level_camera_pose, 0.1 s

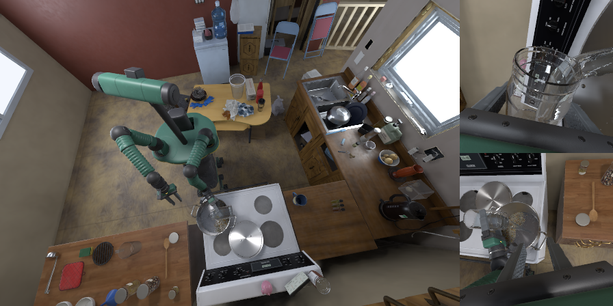R -432 1063 106, 24 88 -41, -89 3 -46, 40. L -152 1283 22, 57 0 -82, 1 100 0, 91. Base. Camera 1528, -6 92 39, 100 7 0
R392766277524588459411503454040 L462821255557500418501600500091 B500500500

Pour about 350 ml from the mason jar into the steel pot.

R392766277524588459411502454040 L461819256557497418507600501081
